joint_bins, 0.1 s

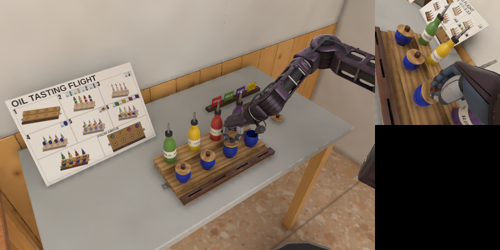R joints 95 16 -110 106 50 -63 85, 493 72 95, 0 0 -100, 94 35 0, 8, tips 12 29 104, 20 49 105, 5 50 105, -9 36 47, -18 35 43. Torso joints 671. Base. Camera 140 679 766, 51 -55 -66, -73 -68 0

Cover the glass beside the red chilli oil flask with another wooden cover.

128 128 128 128 128 128 128 0 128 128 128 128 128 128 128 128 128 128 128 128 128 128 128 128 128 128 128
